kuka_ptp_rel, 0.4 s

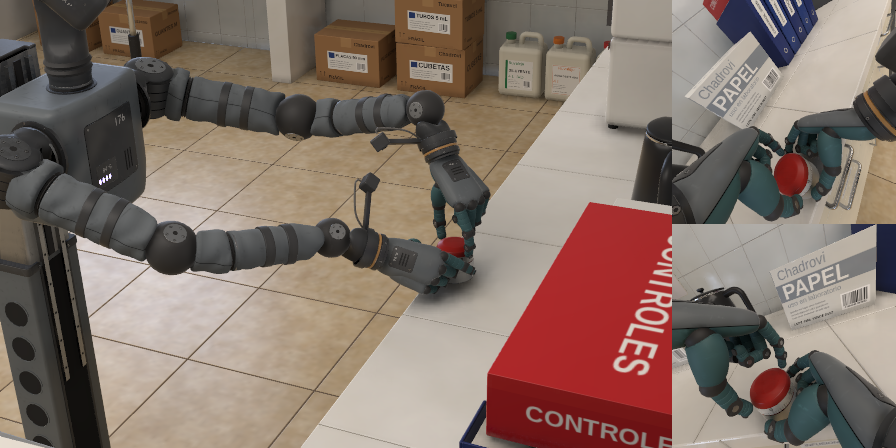R joints 65 -7 -76 44 -164 25 -62, 637 184 25, 26 80 -54, 96 -29 3, 40, tips 15 8 124, 15 82 125, 6 45 63, -10 43 56, -22 42 51. L joints 73 24 -40 45 64 -72 -27, 637 195 64, 0 0 -100, -82 57 0, 40, tips 15 -10 124, 14 -86 125, 6 -45 63, -10 -41 56, -22 -41 51. Torso joints 676. Camera 1196 -1332 952, -40 79 -46, 90 43 -5

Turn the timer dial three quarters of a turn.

R: PTP_REL {A1 0.40, A2 6.13, A3 -0.98, A4 9.84, A5 0.53, A6 4.01, A7 1.49}
R: GRIP(51.0)
R: SET_thumb({thumb_x -0.4, thumb_y -9.8, thumb_z 0.0})
R: SET_index({index_x -0.1, index_y 11.7, index_z 0.0})
R: SET_middle({middle_x 0.0, middle_y -0.3, middle_z 5.2})
R: SET_ring({ring_x 0.2, ring_y -1.8, ring_z 4.1})
R: SET_little({little_x -0.4, little_y -1.0, little_z 1.1})
L: PTP_REL {A1 0.97, A2 3.77, A3 -1.54, A4 15.54, A5 -8.60, A6 -6.08, A7 26.15}
L: GRIP(49.1)
L: SET_thumb({thumb_x 0.0, thumb_y 6.9, thumb_z 0.1})
L: SET_index({index_x 0.9, index_y -6.3, index_z 0.1})
L: SET_middle({middle_x 0.0, middle_y 0.1, middle_z 6.0})
L: SET_ring({ring_x 0.6, ring_y 1.7, ring_z 7.4})
L: SET_little({little_x 0.7, little_y 0.9, little_z 5.0})
